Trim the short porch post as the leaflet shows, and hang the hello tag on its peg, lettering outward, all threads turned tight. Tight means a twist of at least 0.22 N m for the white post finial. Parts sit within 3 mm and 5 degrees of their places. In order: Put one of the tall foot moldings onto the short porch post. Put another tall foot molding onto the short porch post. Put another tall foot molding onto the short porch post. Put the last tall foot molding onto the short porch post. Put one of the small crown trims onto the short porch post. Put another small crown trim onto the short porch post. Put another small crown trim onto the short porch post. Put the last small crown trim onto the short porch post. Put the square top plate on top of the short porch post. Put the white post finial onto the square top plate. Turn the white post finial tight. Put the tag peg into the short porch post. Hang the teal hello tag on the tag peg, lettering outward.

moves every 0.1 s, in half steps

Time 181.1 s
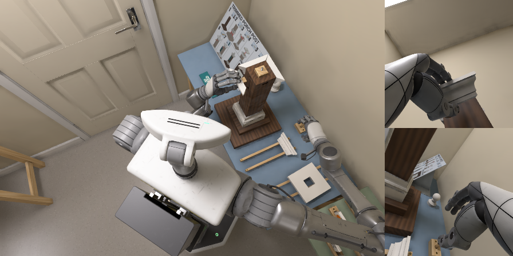C568 R607785358496593537492463592054t513516634i525586635m507586636r488587632e626713238 L528726388598483507517598505041t514478634i525421635m507422635r489421631e425792335

L513498495t500483497i499509499m500505499
Lt500486497i499507499m500504499
Lt500486497
Lt500486497
Lt500486498
Lt500485497
Lt500484497i499508498
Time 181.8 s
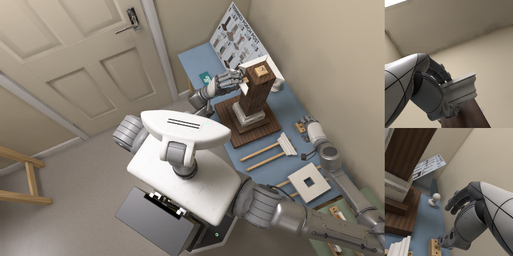C568 R607785357496593537492463592054t513516634i525586635m507586636r488587632e626713238 L529726388598483508517598505041t514479634i525421636m507421635r489421631e427792335

L496500501t500484497
Lt500485497
Lt500483497i500509499m500505499
L496498500t501480495i500510498m500506498
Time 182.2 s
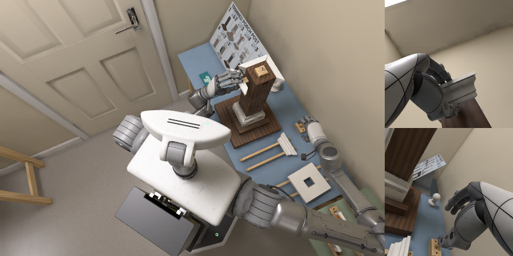C568 R607785357496593537492463592054t513516634i525586635m507586636r488587632e626713238 L529726388598483508517598505041t514479634i525421635m507422635r489421631e426792335

Lt501478495i499511498r500502499
L497498499t500484497i499508499m499505499r500501500
L499496496502500499500t500485497
L500494496t500485497
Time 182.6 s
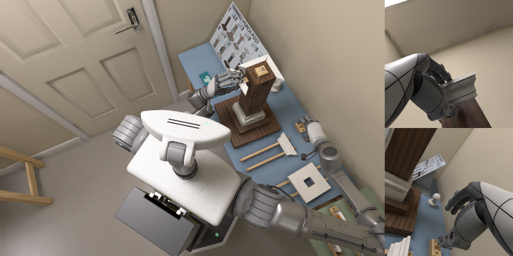C568 R607785357496593537492463592054t513516634i525586635m507586636r488587632e626713238 L529726388598483508517598505041t514478634i525421636m506421635r489421631e426792335

L501494497t500485497i499508498
L504494500t500485497
L505496502t500486497
L507498502t500485497
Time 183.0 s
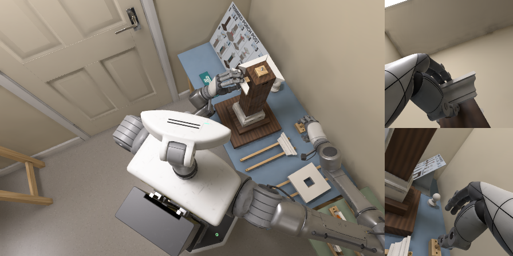C568 R607785357496593537492463592054t513516634i525586635m507586636r488587632e626713238 L531725388598483508517598506041t514479634i525421635m506421635r489421632e428792336

L507498502t500482496i499510498r500502499
L505498502501500502500t500479495i499511498m500506498
L503498503t501477495i499512498m500507498
Lt501477495
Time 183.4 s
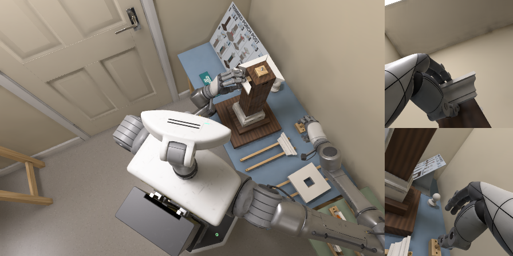C568 R607785357496593537492463592054t513516634i525586635m507586636r488587632e626713238 L532725389598484507516599506040t514478634i525421635m506422635r489421631e429792338

Lt500478495
L497498499t500481496i499510498m500506499r500501500
Lt500485497i500508498m500505499
Lt500485497
L500498500t499485497
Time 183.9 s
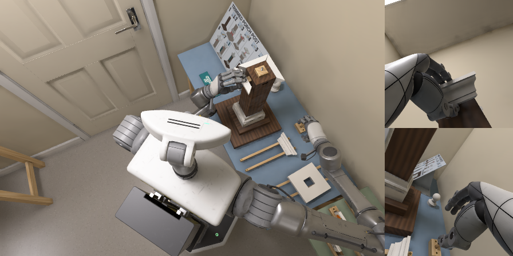C568 R607785357496593537492463592054t513516634i525586635m507586636r488587632e626713238 L533725389598484508516599506041t514479634i525421635m506422635r489421631e429792338

Lt500483497r500501500
L503498501t500480496i499510498m500506498
L508498504t500478495i499511498
L508498504t500477495m500507498r500502500
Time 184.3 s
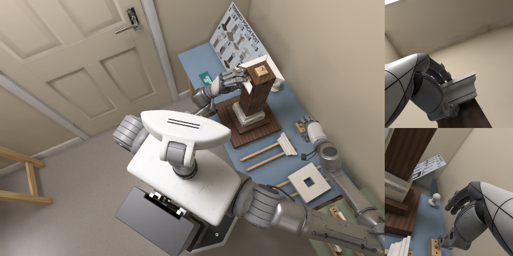C568 R607785357496593537492463592054t513516634i525586635m507586636r488587632e626713238 L534725389598484508516599506041t514479634i525422635m506422635r489421631e430792338

L505498502t500477495
L503498501t500488498i499506499m500503499r500501500
Lt500501500i500500499m499500500r500499500
Li500499500m500499500
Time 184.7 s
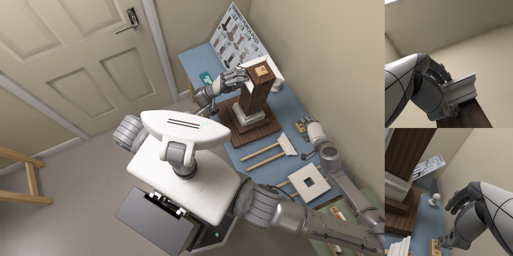C568 R607784357496593537492463592054t513516634i525586635m507586636r488587632e626713238 L535725390598484508516599506041t514479634i525421635m506422635r489421631e431792339

Lt500501500r500499500
Li500499500m500499500r500498500
Lt500501500i500499500m500499500r500498500
Lt499505500i500495500m500495500r500495500
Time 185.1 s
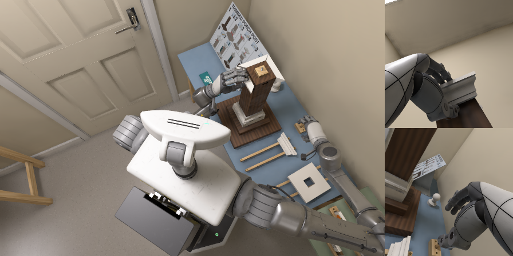C568 R607785357496593537492463592054t513516634i525586635m507586636r488587632e626713238 L535725390598484508516599506044t514480634i525419635m506420635r489419631e431792339

Lt499506500i500495500m500494500r500495500
Lt499507500
hold
L496500500t499506500
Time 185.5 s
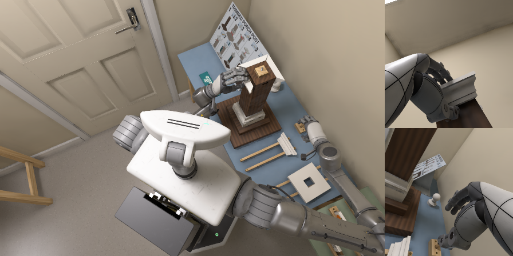C568 R607784357496593537492463592054t513516634i525586635m507586636r488587632e626713238 L535725390598484508516599506052t513483634i525414635m506414635r489414631e431792339

L490500497
L483498494
L478492491t500499500
L480484492t500497500
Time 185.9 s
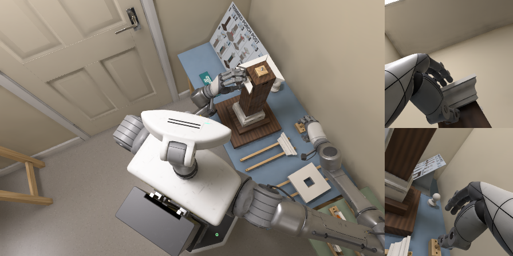C568 R607785357496593537492463592054t513516634i525586635m507586636r488587632e626713238 L532725389598484508516599506057t512488634i525414635m506414635r489414631e428792338

L487476494
L493472498t500498500
L497474499
L503482501t500499500
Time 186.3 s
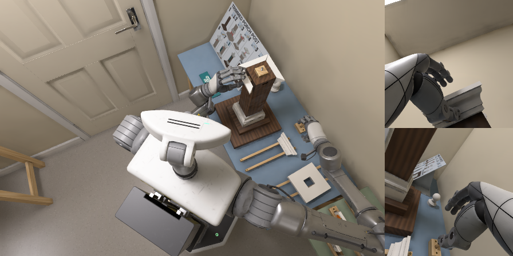C568 R607785357496593537492463592054t513516634i525586635m507586636r488587632e626713238 L531720388598484507516599506055t513485634i525414635m506414635r489414631e428791340

L505490502
L508494504t501497500
L508496504t501495500
Lt501493500
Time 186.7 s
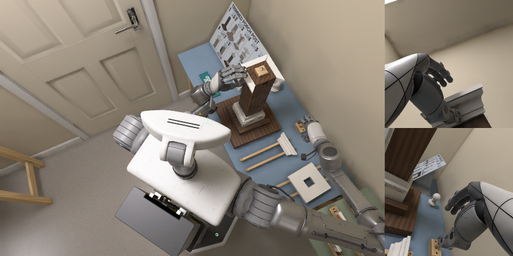C568 R607785357496593537492463592054t513516634i525586635m507586636r488587632e626713238 L533719389598484508516599506059t512489634i525414635m506414635r489414631e430791342

L500498500t501492500
Lt501491500
Lt502491500
Lt502490500
L493496498t502489500
L488496496
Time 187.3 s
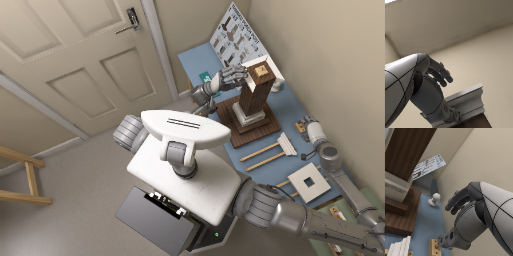C568 R607785357496593537492463592054t513516634i525586635m507586636r488587632e626713238 L533719389598484508515599506057t512488634i525414635m506414635r489414631e429791341

L476498498t502488499
L460500500t502488499
L454504502t500499500
L460504506500502500500t499506500
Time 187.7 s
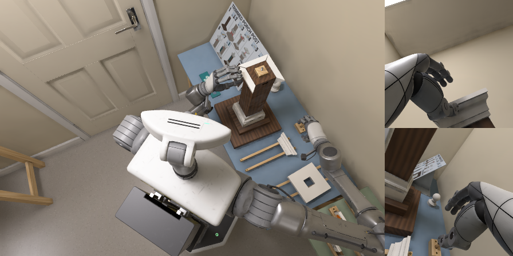C568 R607784357496593537492463592054t513516634i525586635m507586636r488587632e626713238 L526719389598484508516599506047t514477634i525414635m506414635r489414631e424791340

L472502506t499507500
hold
L496500500
hold
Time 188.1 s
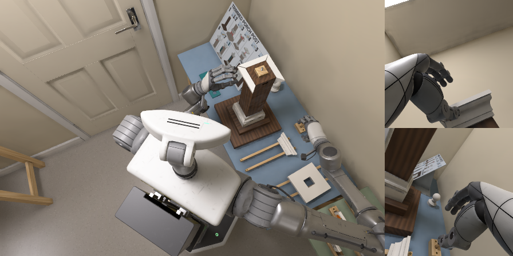C568 R607785357496593537492463592054t513516634i525586635m507586636r488587632e626713238 L523720390598484507516599506053t513484634i525414635m506414635r489414631e421791341

hold
R500502504494506507500 L484512510497498510500
R503510509488512515500 L472530521494494519500
R505514513482518520500 L455548534492492531500
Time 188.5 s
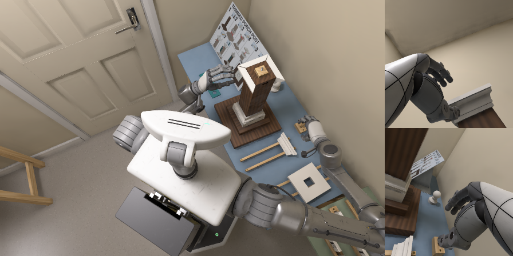C568 R607787359491594532500468595054t513516634i525586635m507586636r488587632e627711241 L520725393599494510506600503053t513484634i525414635m506414635r489414631e415790342

R506516515479524523500 L447560543488490538500
R506514515477528519500 L441566547486488543500
R505514513474530516500 L441568549487488545500
R502514512472532510500e513438582 L443568547487488545500
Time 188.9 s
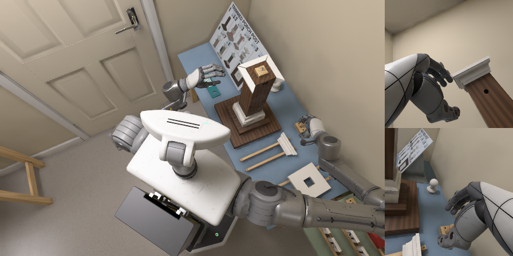C568 R608790361482597518523487596054t513516634i525586635m507586636r488587632e631701254 L508741404595527517474596493053t513484634i525414635m506414635r489414631e390780348

R500514511470536507500 L443570549487488545500
R497514510468538501500 L444570550487488545500
R495514508466540495500 L446568550487488547500
R489516506465542487500 L447568547487488547500
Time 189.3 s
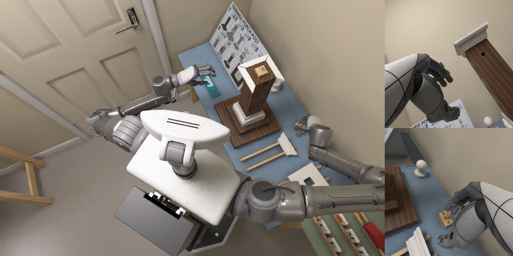C568 R608794363483599501550508586054t513516634i525586635m507586636r488587632e632692271 L496757415579558520445581481054t513484634i525414635m506414635r489414631e369761359

R486518503468542482500e489488602 L448568549487488545500
R481520501470542477500 L448570551487488545500
R478524499473542472500 L450570548487488547500
R472534493477540466500 L451566546489490545500
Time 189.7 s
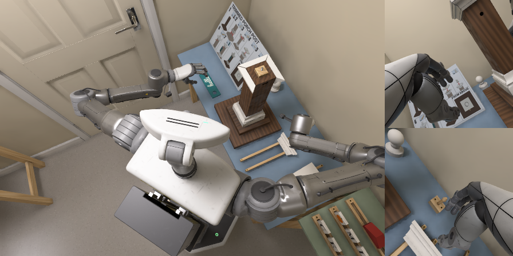C568 R605799362497599483576513563054t513516634i525586635m507586636r488587632e629692292 L484774426553582519424556468054t513484634i525414635m506414635r489414631e360736374

R469542490484536463500e458554613 L455560544489490540500
R462554484494532460500e451574605 L463544533490492531500
R458560479499526458500e446590592 L474528522494494524500
R461560476505518462500e450594567 L486514509
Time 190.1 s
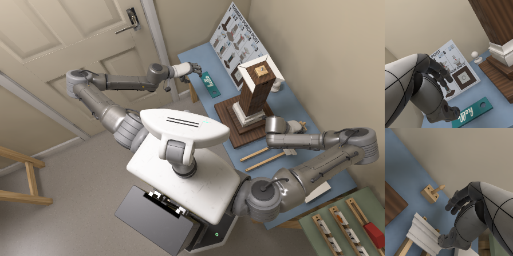C568 R599811358521595477589491545054t513516634i525586635m507586636r488587632e620705313 L477784433535592516416538461054t513484634i525414635m506414635r489414631e362718386

R470550481509510471500
R481530488505504485500 L500496496501500502500
R492512495502502495500
hold
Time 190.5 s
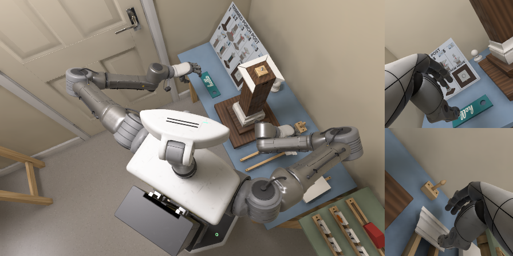C568 R596816356529593479589481541054t513516634i525586635m507586636r488587632e615716318 L476784433534593516416537461054t513484634i525414635m506414635r489414631e362716387

R499500498
hold
hold
L502498495
hold
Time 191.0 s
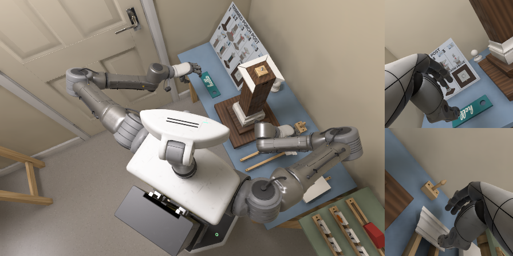C568 R596816356529593479589481541054t513516634i525586635m507586636r488587632e615717318 L477784432534593516416537461054t513484634i525414635m506414635r489414631e362716387

hold
L501498497
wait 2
R502508495
R505520492
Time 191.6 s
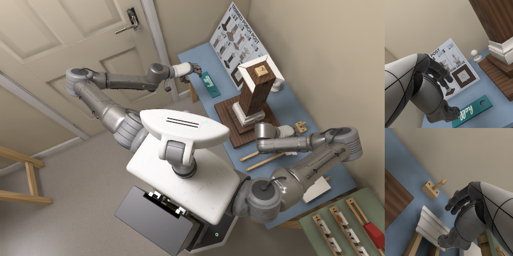C568 R597817356529593479589481541054t513516634i525586635m507586636r488587632e614717318 L477784432534593516416537461054t513484634i525414635m506414635r489414631e362716387

R507534489
R506542487e492528496
R506544487e491526499
R506538487e493522498
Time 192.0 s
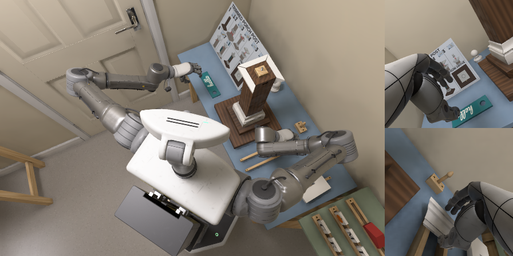C568 R598826354529593479589481541054t513516634i525586635m507586636r488587632e613722317 L477784432534593516416537461054t513484634i525414635m506414635r489414631e362716387

R504526488
R504514492
hold
hold
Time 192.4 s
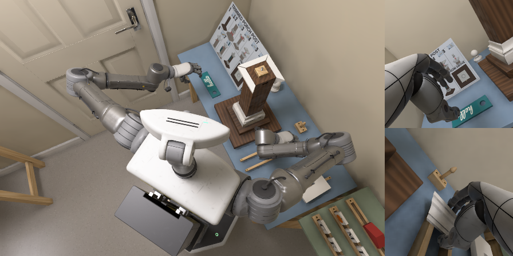C568 R598829353529593479589481541054t513516634i525586635m507586636r488587632e613725317 L477784432534593516416537461054t513484634i525414635m506414635r489414631e362716387

Rt500502500i500498500m500498500r500498500
Rt501505500i500495500m500494500r500495500
Rt501505500r500495500
Rt501505500i500495500m500494500r500494500
Rt501504500i500495500m500495500r500494500
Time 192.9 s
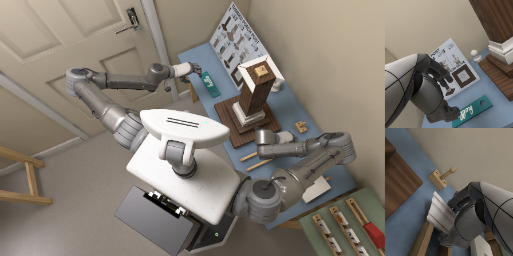C568 R598829353529593479589481541044t514520634i525581635m507580636r488582632e613725317 L477784432534593516416537461054t513484634i525414635m506414635r489414631e362716387

Rt500500499i500499500m500499500r500499499
Rt501509499i500497500m500498499r500498499
Rt501518496i500494498m500496498r500497499
Rt502523495i499489498m500494498r500498500
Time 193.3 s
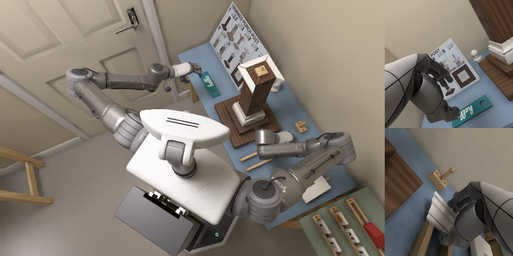C568 R598829353529593479589481541041t514522634i525579635m507579635r488580631e613725316 L477784432534593516416537461054t513484634i525414635m506414635r489414631e362716387

Rt502521495r500497500
Rt502521495i499488498m500492498
Rt501521495
Rt501521495r501496499
Rt501521495
R501492497t501521495
R501480497t501522495
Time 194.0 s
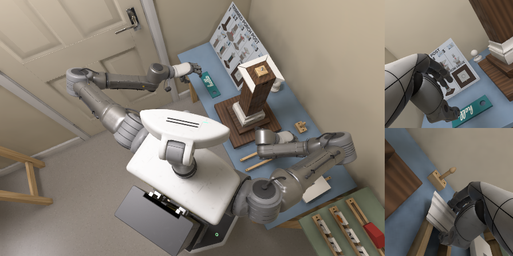C568 R598828353529593479589481541040t514522634i525578635m507579635r489580631e613725316 L477784432534593516416537461054t513484634i525414635m506414635r489414631e362716387

R499462498t501522495m499493498
R502446499503498501500t501522495e516460496
R507432506505492507500t501522495e527440486
R514420514509484512500t501522495
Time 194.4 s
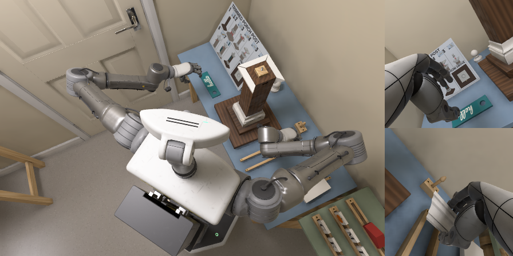C568 R599816354527595483588483544040t514522634i525578635m506579635r489580631e617716315 L477784432534593516416537461054t513484634i525414635m506414635r489414631e362716387

R520414525513472519500t501522495e551430430
R522408532521464522500t501522495r500497500
R522402532527460522500t501522495
R515398531532460518500t501522495
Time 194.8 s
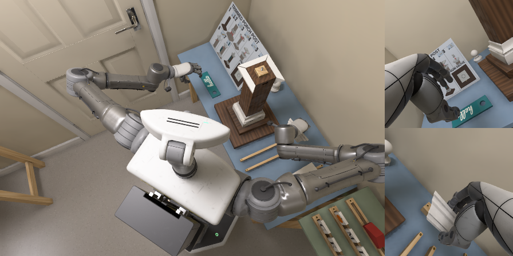C568 R603796362515599504576486563040t514522634i525578635m506579635r489580632e627700297 L477784432534593516416537461054t513484634i525414635m506414635r489414631e362716387

R506396528537460514500t501522495e530436395
R498398524540460511500t501522495r500496499e518450399 L499498498
R489404517543464508500t501522495e514468403
R481412513544468505500t501522495e508486416
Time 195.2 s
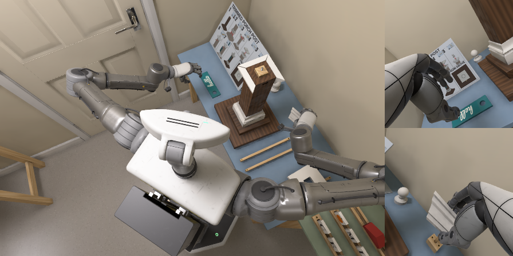C568 R601775368504594535558469575040t514522634i525578635m506579635r489579631e632689276 L477784432534593516416537461054t513484634i525414635m506414635r489414631e362716387

R476420509545470501500t501522495e501500434
R470426507546474498500t501522495r500497499e502508446
R465430502547476495500t501522495e500516460
R458432501549478495500t501522495e501520474
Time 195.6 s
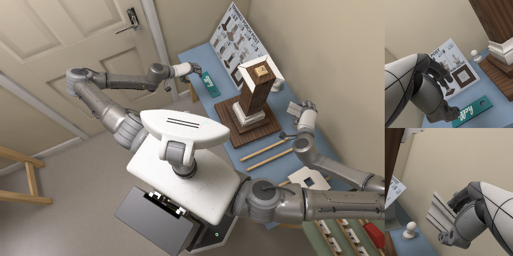C568 R594758371498577563543443570040t514522634i525578635m506579635r489580631e632689264 L477784432534593516416537461054t513484634i525414635m506414635r489414631e362716387

R452438496550480492500t501522495r500498500e500530489
R447440496552482491500t501522495e501538504
R443444495553484489500t501522495e501542519
R440446492555486486500t501522495e498550535
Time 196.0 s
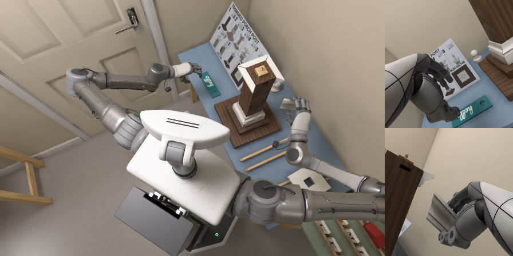C568 R583744371494549587529418549040t514522634i525578635m506579635r489580631e632696264 L477784432534593516416537461054t513484634i525414635m506414635r489414631e362716387

R435450492555488486500t501522495r500497499
R435456492554490484500t501522495
R435460490553492483500t501522495
R435462490553494483500t501522495r500498500
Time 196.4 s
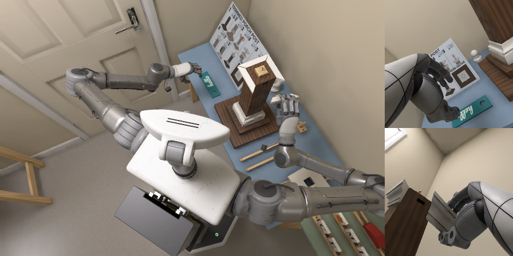C568 R571734370493518598517403519040t514522634i525578635m506579635r489580631e631708273 L477784432534593516416537461054t513484634i525414635m506414635r489414631e362716387

R435466492551496481500t501522495e484556566
R438470495546498481500t501522495e481546569
R454478508535498485500t501522495
R472484521524498491500t501522495r500497500
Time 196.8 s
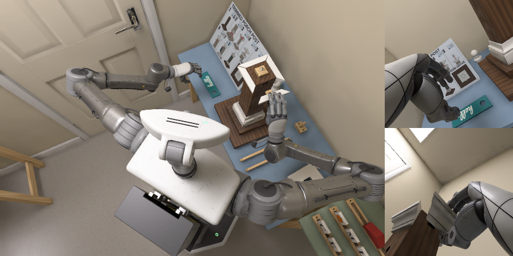C568 R559727370492488599504401488040t514522634i525578635m506579635r489580631e627718285 L477784432534593516416537461054t513484634i525414635m506414635r489414631e362716387

R488490526513500495500t501522495
R499496522t500522495
R502498512t500522495r500496499
Rt500522495
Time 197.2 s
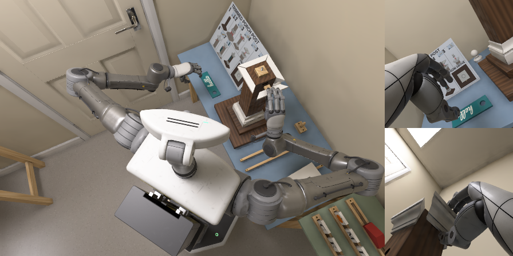C568 R558726375491482598502402482040t514522634i525578635m506579635r489579631e626719290 L477784432534593516416537461054t513484634i525414635m506414635r489414631e362716387

Rt500522495m501494499
R501500497t500522495r500497500
Rt500522495
R500498500t500522495
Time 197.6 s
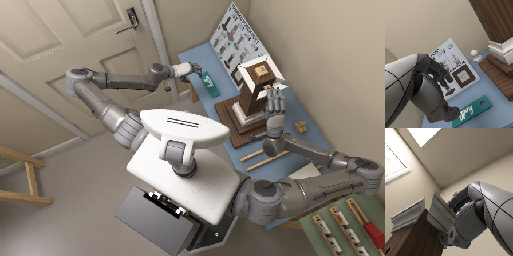C568 R558726375491482598502402483040t514522634i525578635m507579636r489580632e626720290 L477784432534593516416537461054t513484634i525414635m506414635r489414631e362716387

R499498503500498500500t500521495
R498498505t500521495
R496498506t500521495
R496498508498500501500t500521496i499490498
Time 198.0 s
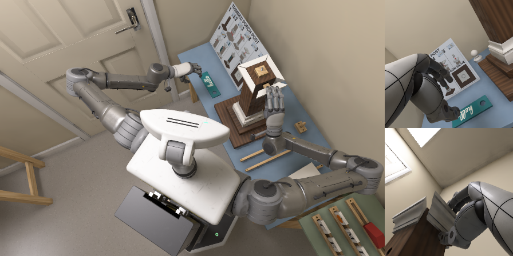C568 R557726377490483598502402483040t514522634i525578635m507579636r489580632e626720291 L477784432534593516416537461054t513484634i525414635m506414635r489414631e362716387

R496498508t500521496
R498498505t500520496
R497498503t500520496
Rt500519496
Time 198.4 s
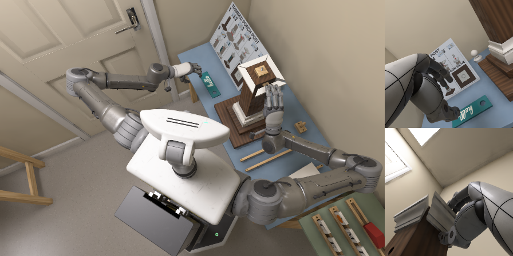C568 R557726378491483598503401483040t514522634i525578635m507579636r489580632e625720292 L477784432534593516416537461054t513484634i525414635m506414635r489414631e362716387

Rt500519496i499491498
Rt500519496m499495499
Rt500518496
Rt500518496
R499498498t500519496
R498498501t500519496
R498498505t500519496
R496500506t500519496
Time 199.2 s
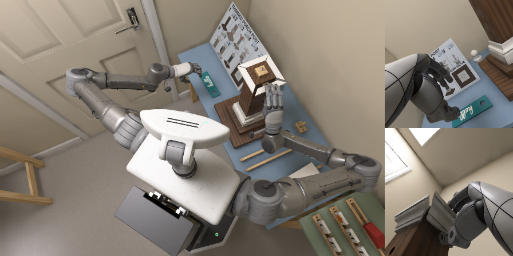C568 R556726379491483598503401484041t514522634i525578635m507579636r489580632e625720293 L477784432534593516416537461054t513484634i525414635m506414635r489414631e362716387

R498498505t500519496
R499498503t500514497i500493499m500496499r500497499
Rt500505500i500498500m500499500r500499500
Rt500499500i500501500m500501500r500501500
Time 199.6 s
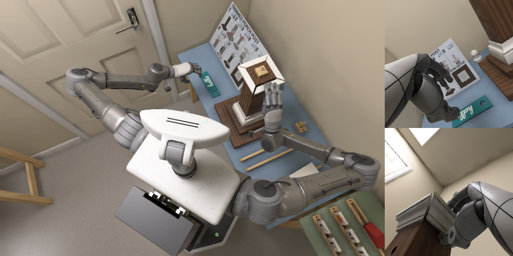C568 R556726380490483598503401484041t514521634i525578635m507579636r489580632e624721294 L477784432534593516416537461054t513484634i525414635m506414635r489414631e362716387

hold
Ri500501500m500501500r500501500
Rt500499500i500501500m500501500r500501500
Rt500498500i500503500m500503500r500503500
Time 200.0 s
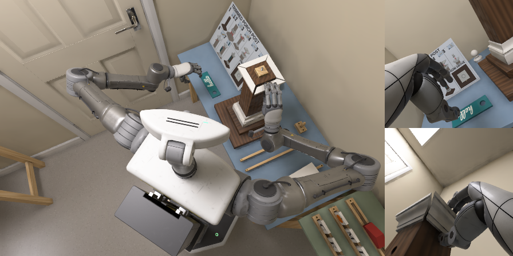C568 R556726380491483598503401484045t513519634i525580635m507581636r489581632e625721294 L477784432534593516416537461054t513484634i525414635m506414635r489414631e362716387

R499498498t499495500i500506500m500506500r500506500
Ri500505500
Rt500498500
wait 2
R501500497m500499500r500500499
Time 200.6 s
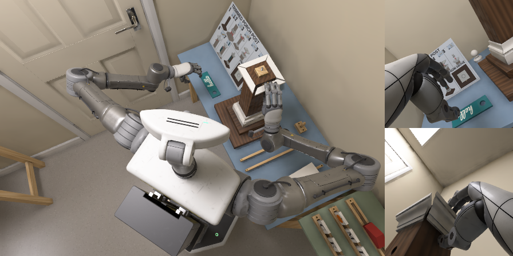C568 R556726380491483598503401484054t513516634i525586635m507586636r489587632e624721294 L477784432534593516416537461054t513484634i525414635m506414635r489414631e362716387

R504500492
R505498485e503492497
R506492481
R506488481
